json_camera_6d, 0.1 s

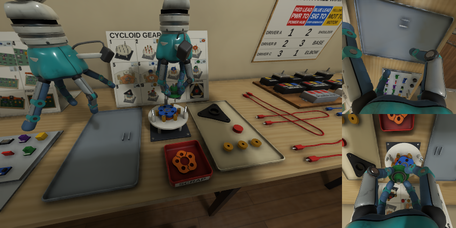R 7 -71 317, 0 79 62, -82 -36 46, 33, tips 0 -23 122, 25 0 123, 0 24 122, -24 0 123. L -215 -22 278, -1 79 62, 91 26 -33, 62, tips 0 37 123, 96 0 108, 0 -38 123, -95 0 110. Base. Head -10 38. Camera 286, 0 -79 -62
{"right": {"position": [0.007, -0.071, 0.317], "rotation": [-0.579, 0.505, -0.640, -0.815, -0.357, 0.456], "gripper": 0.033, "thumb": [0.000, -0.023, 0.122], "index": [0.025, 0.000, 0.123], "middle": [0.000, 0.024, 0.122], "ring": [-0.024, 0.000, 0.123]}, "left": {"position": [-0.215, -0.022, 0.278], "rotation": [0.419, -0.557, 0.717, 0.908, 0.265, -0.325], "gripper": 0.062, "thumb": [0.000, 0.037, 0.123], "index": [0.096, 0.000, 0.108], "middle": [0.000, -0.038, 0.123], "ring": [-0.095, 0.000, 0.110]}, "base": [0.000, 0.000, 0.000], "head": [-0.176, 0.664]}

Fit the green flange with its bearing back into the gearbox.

{"right": {"position": [-0.007, -0.061, 0.330], "rotation": [-0.579, 0.507, -0.639, -0.815, -0.361, 0.453], "gripper": 0.018, "thumb": [0.000, -0.012, 0.118], "index": [0.007, 0.000, 0.115], "middle": [0.000, 0.007, 0.115], "ring": [-0.007, 0.000, 0.115]}, "left": {"position": [-0.215, -0.022, 0.278], "rotation": [0.419, -0.557, 0.717, 0.908, 0.264, -0.325], "gripper": 0.062, "thumb": [0.000, 0.037, 0.123], "index": [0.096, 0.000, 0.108], "middle": [0.000, -0.038, 0.123], "ring": [-0.097, 0.000, 0.108]}, "base": [0.000, 0.000, 0.000], "head": [-0.176, 0.664]}
